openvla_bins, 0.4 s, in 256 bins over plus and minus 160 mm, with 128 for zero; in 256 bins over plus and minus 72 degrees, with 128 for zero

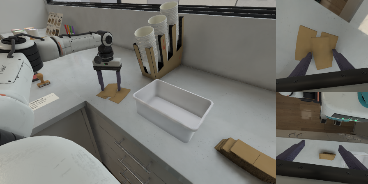R 240 68 0, 0 81 58, -71 -41 57, 128. L -148 -21 712, 0 81 58, -100 -3 4, 80. Base. Head 45 36. Camera 413, 0 -81 -58

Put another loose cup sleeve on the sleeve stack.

128 128 128 128 128 128 255 128 128 128 128 129 128 123 128 128 128 128 128
